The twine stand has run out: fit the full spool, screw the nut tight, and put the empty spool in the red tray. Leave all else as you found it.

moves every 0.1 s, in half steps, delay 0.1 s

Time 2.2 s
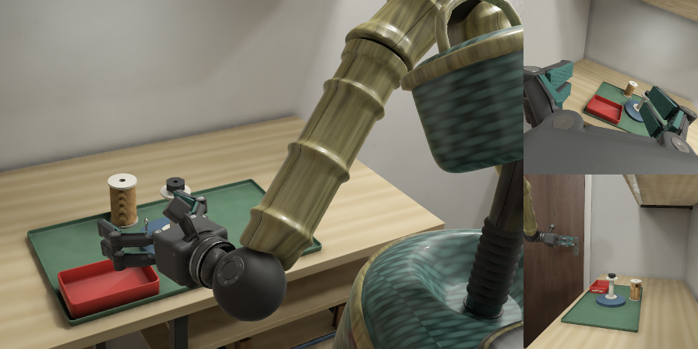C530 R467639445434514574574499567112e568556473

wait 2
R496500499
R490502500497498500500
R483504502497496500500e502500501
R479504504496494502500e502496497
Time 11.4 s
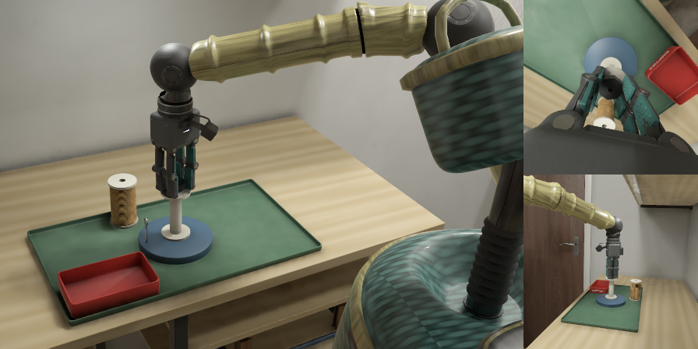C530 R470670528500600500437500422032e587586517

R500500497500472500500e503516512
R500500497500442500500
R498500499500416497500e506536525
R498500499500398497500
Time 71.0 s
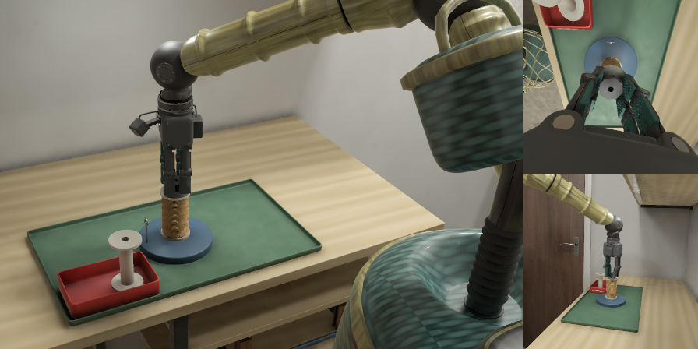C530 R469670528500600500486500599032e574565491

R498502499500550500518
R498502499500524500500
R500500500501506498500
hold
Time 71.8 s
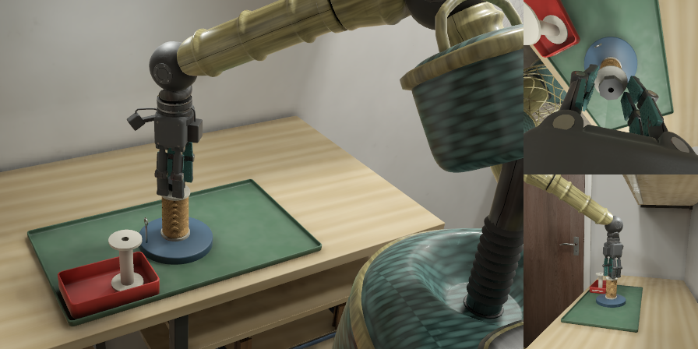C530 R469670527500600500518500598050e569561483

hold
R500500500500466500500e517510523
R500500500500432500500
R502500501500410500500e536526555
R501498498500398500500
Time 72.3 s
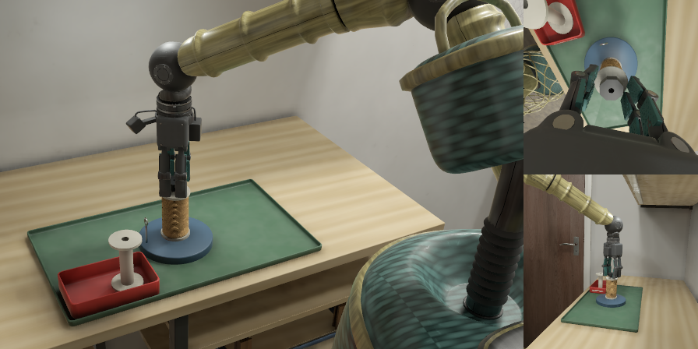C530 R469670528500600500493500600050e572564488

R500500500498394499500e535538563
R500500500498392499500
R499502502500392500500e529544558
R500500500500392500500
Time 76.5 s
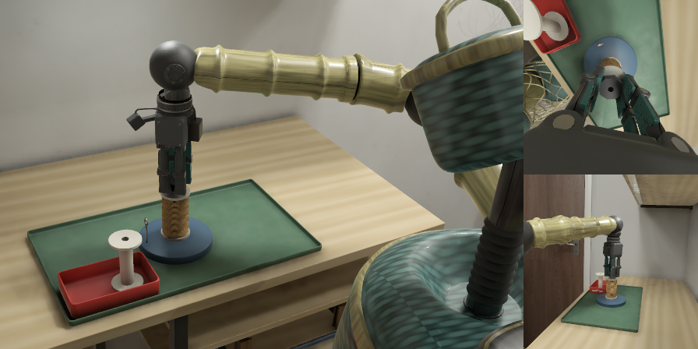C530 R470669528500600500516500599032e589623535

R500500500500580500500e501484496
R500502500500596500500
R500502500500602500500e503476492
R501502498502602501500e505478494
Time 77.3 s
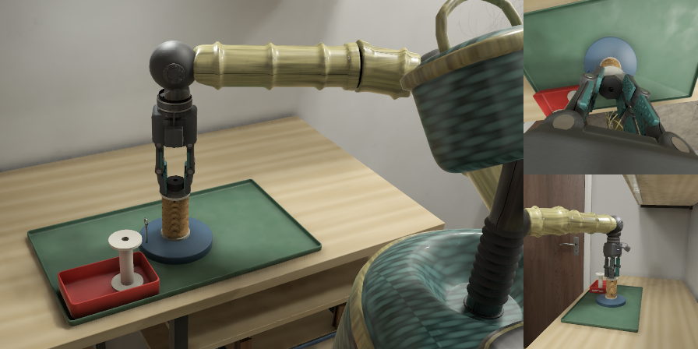C530 R470669528500600500600500497032e590614532

R500502500502604501500e500470487
R500502500500604500500
R500502500502604501500e499464484
R501502498503604500500e499466484
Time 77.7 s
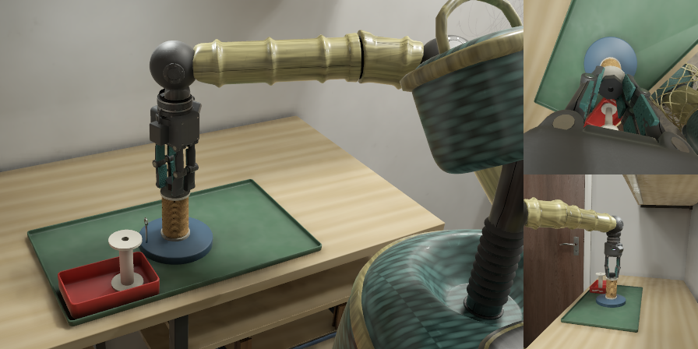C530 R470669528500600499568500426032e590607529

R500502500501604498500
R501502498501604498500e496462479
R501502498503604500500
R500502500501604498500e492460474
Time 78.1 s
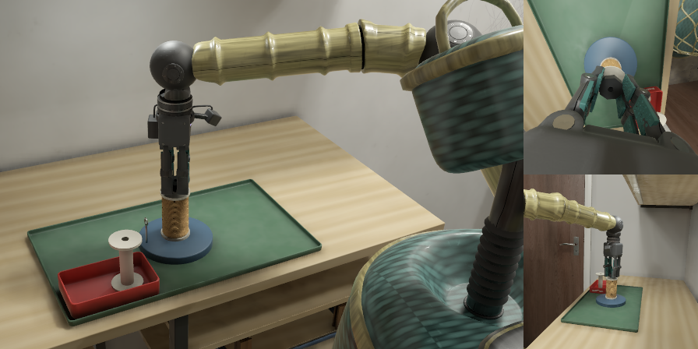C530 R470669528500600499495499400032e590599525

R500502500501604498500e491464475
R500502500501604498500
R501502498501604498500e487456467
R501502498501604498500
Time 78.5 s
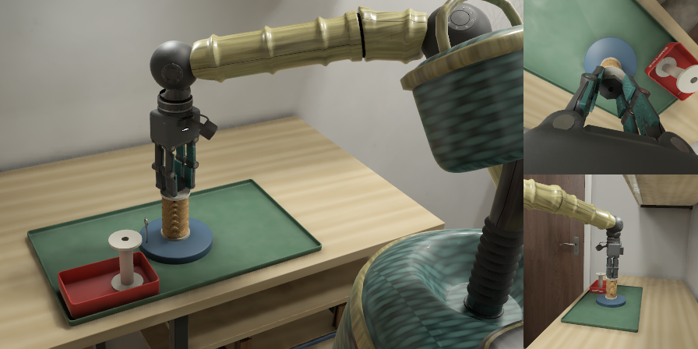C530 R470670528500600499425499434032e588590519

R500502500501604498500e484456462
R500502497501604498500e481458463
R501502498501602498500
R501502498501602498500e477458454
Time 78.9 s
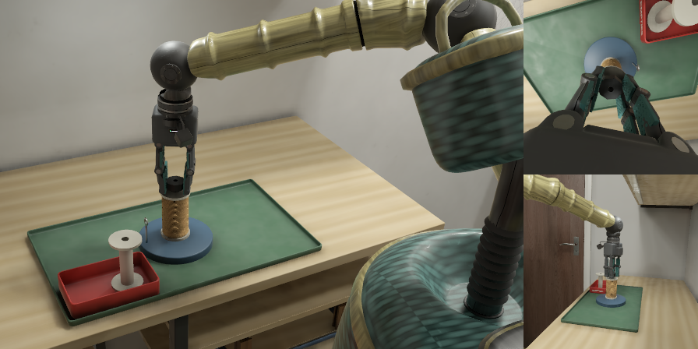C530 R469670528499600500400499507032e585581512

R501502498501604498500
R500502500501604498500e472460448
R500502497501604498500
R501502498500604500500e469464446
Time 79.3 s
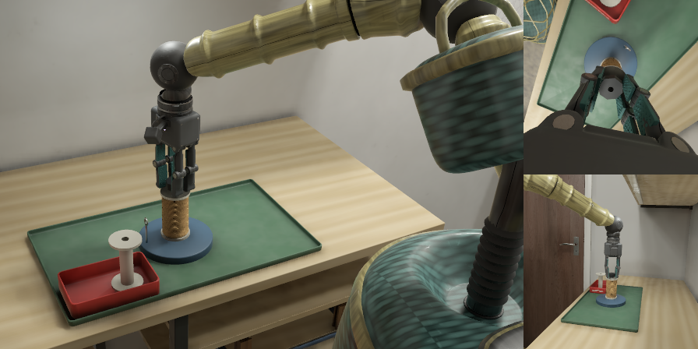C530 R469670528499600500435500576032e580571501

R501502498501604498500
R500500500501600498500e464470442
R501500498500576500500
R500500500500548500518
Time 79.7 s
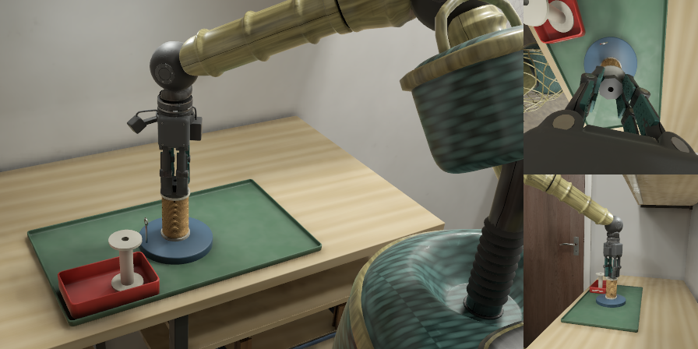C530 R469670528500600500505500600032e573564489

R500500500501524498500
hold
hold
hold
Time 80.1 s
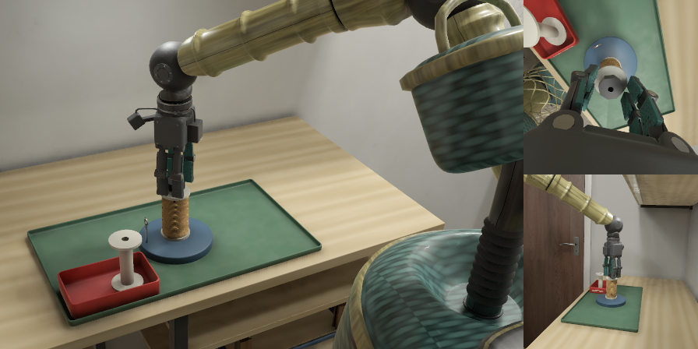C530 R469670528500600500521500598050e570562484

hold
R500500497500468500500e516510525
R500500497500432500500
R502500501498410499500
R500500500498398499500e535536563
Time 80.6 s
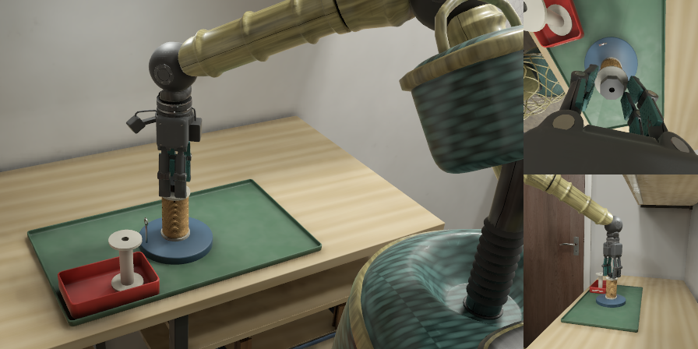C530 R469670527500600501496499600050e573564489

R497500500500392500500
R502502501500392500500e532542560
R501500498498392499500
R500500500498392499500e525546552
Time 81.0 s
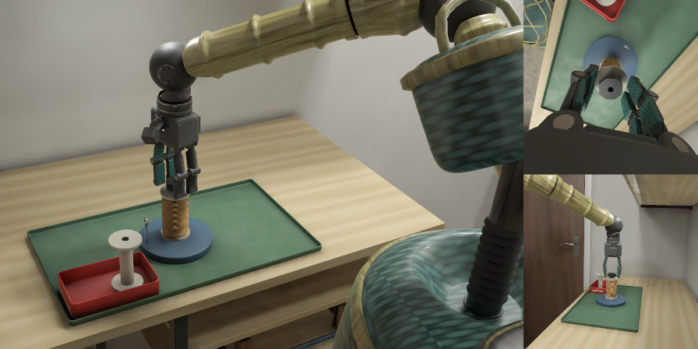C530 R469670528500600501425500566050e580572502

R499500502500392500500
R500500500498392499500e520546546
R500500497498392499500
R498502499500390500500e517548541
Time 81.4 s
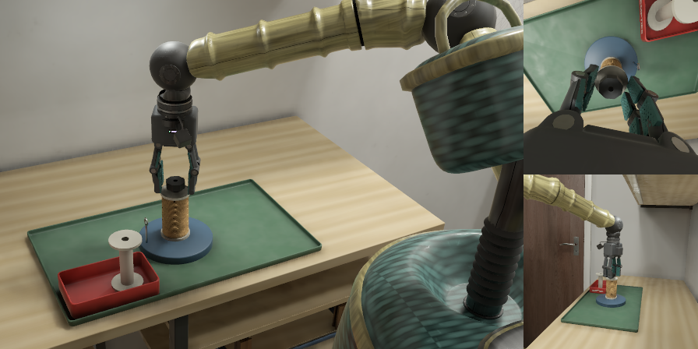C530 R470670528500600500401500489050e585582513

R500500500500390500500
R500500500498392499500e511546534
R500500500498392499500
R500502500500392500500e508544529
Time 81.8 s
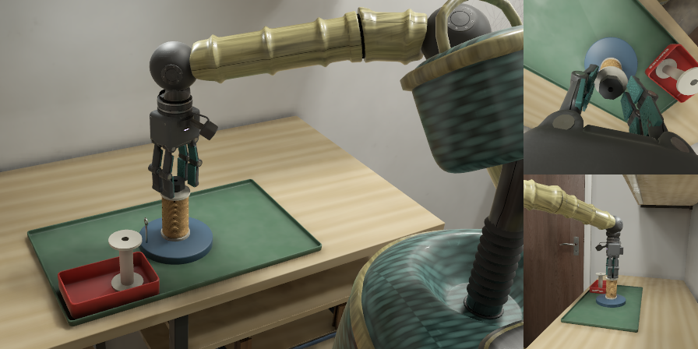C530 R470669528500600500442500419050e588592521

R500500500500394500500
R500500500500396500500e504542524
R498500499500398500500
R500502500498396499500e502540520
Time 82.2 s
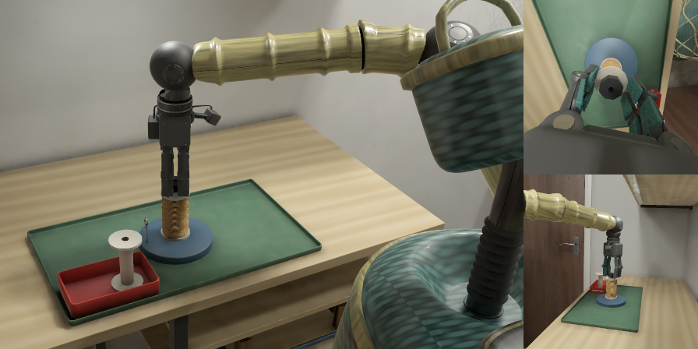C530 R470670528500600500519500402050e590601526

R501500498498396499500e501540518
R500500500500398500500e501536516
R498500499500398500500
R500500497500396500500e497532513
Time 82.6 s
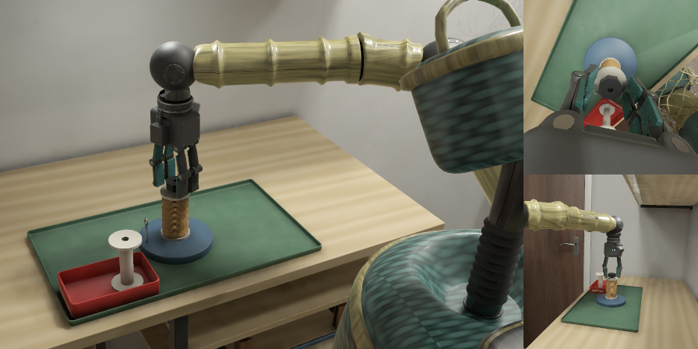C530 R470670528500600500583500444050e590609530

R498500499500396500500
R500502500500396500500e499532512
R500500500500396500500e499532512
R500500500500398500500e497530510
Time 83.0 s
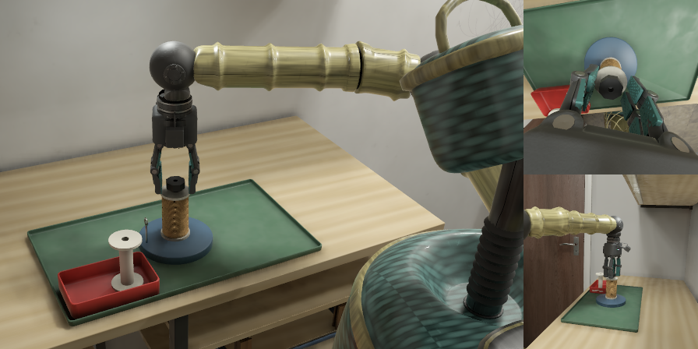C530 R470670528500600500598500521050e590616533

R500500500500398500500
R500500497500396500500e497526508
R500498500501404498500
R500500500500426500500e496520505
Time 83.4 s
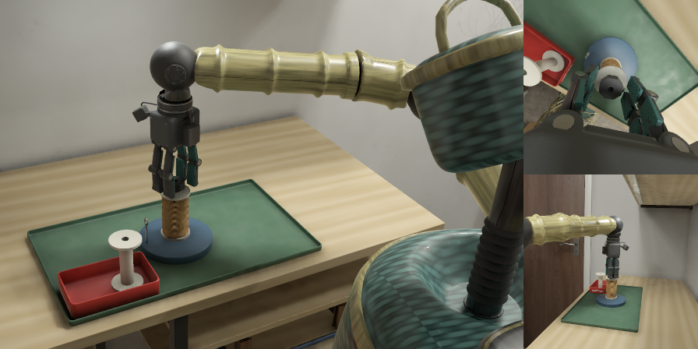C530 R470669528500600500554500584050e590622535

R500500500500450500500
R500502500500476500500
hold
hold
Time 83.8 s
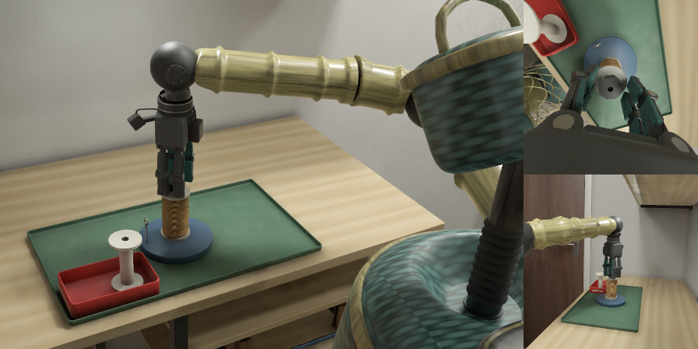C530 R470670528500600500517500599050e590624535

R501498498498500499472
hold
R500500500
hold
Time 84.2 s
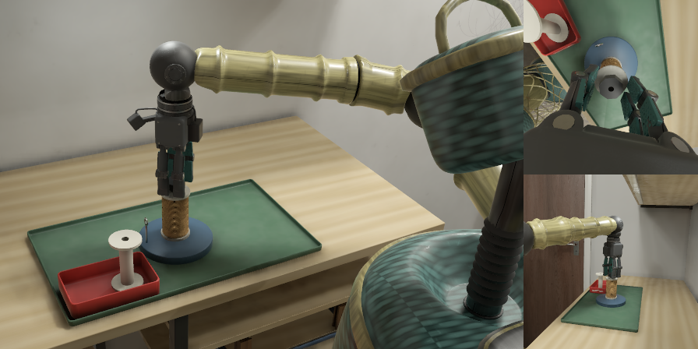C530 R470670528500600499516501599050e590624535

hold
hold
hold
hold
R498500499502526501500e500496500
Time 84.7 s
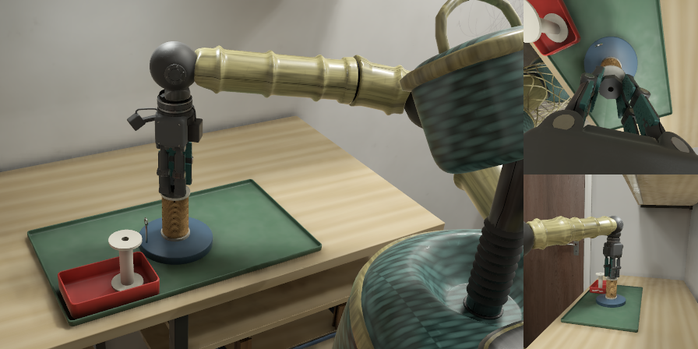C530 R470670528500600500516500599032e589624535

R498500499502556501500
R498500499500580500500e501484496
R500500500500594500500
R500500500502600501500e501476493
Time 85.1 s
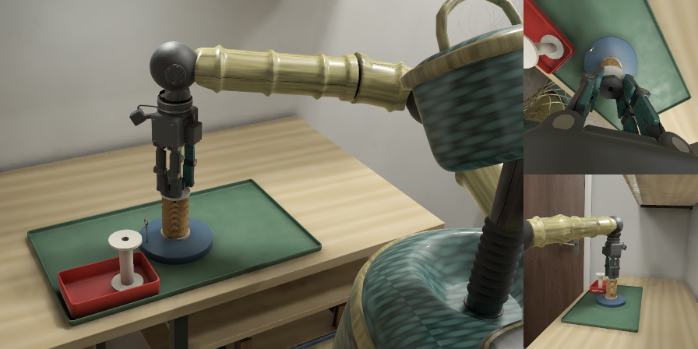C530 R470670528500600499552500586032e590622535

R500500500503604500500
R500500500500604500500e502474491
R500500500500602500500e499476492
R500500500501602498500e499472489
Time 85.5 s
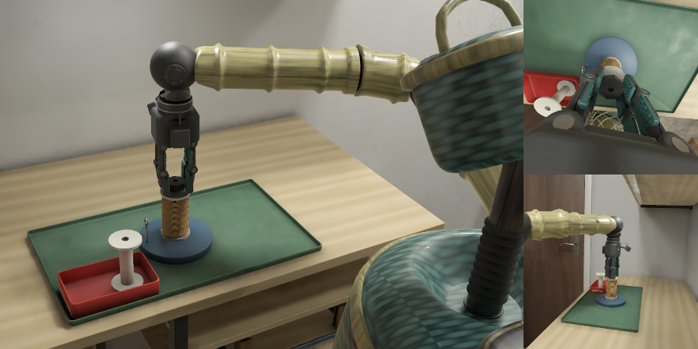C530 R470670528500600499597500524032e590616533

R500500500501604498500
R500500500501604498500e500468487
R500500500501602498500
R500500500501602498500e497466485
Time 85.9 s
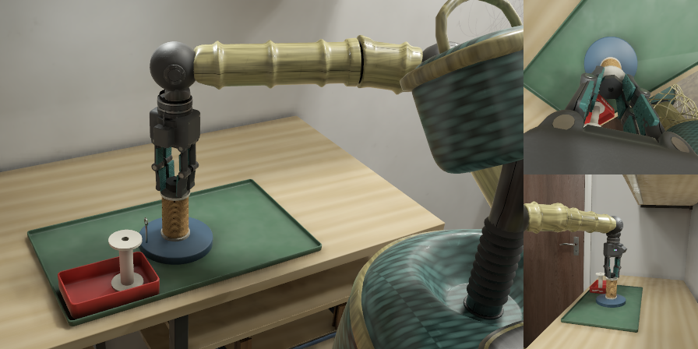C530 R470670528500600500586500448032e590610531

R500500500501604498500
R500500500501604498500e495464481
R501500498501604498500
R501500498501602498500e496464479
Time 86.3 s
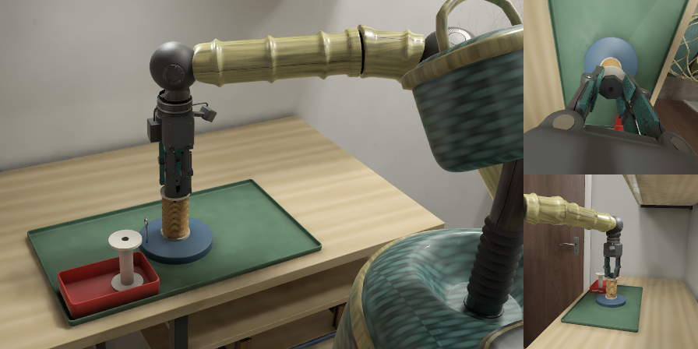C530 R470670528500600500524500403032e590602527

R501500498501602498500
R501500498501604498500e492460474
R501500498501604498500
R501500498501602498500e489458469
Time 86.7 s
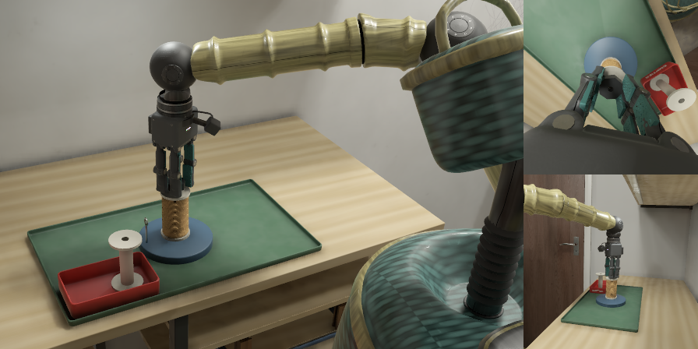C530 R469670528500600500448499415032e589594522

R501500498501602498500
R501500498501602498500e486458466
R500500497501604498500
R500500497501604498500e481456460
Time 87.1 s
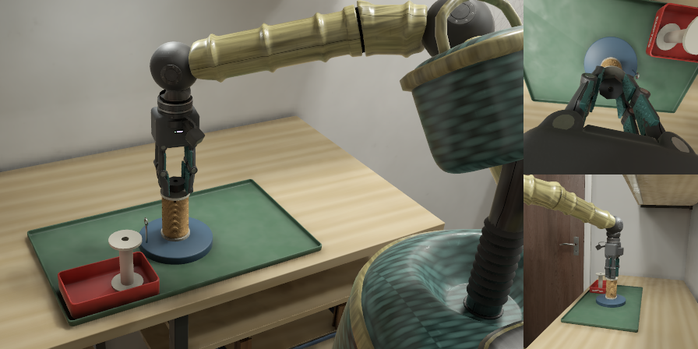C530 R469670528500600500403499476032e587585515

R500500497501602498500
R500500497501602498500e477458452
R500500497501604498500
R500500497501604498500e472460448
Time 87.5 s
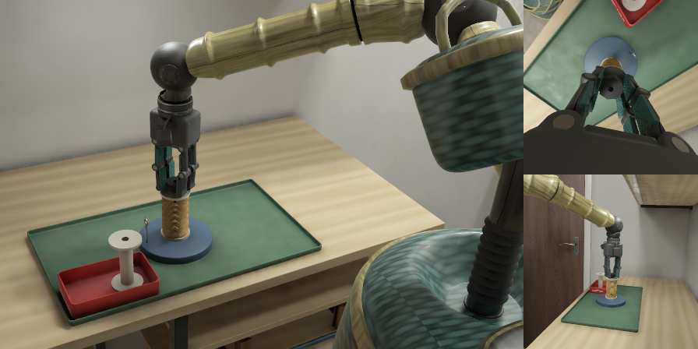C530 R469670528500600500415500552032e582575506

R500500497501602498500
R500500497501602498500e467464444
R498500499501598498500
R498500499500576500500
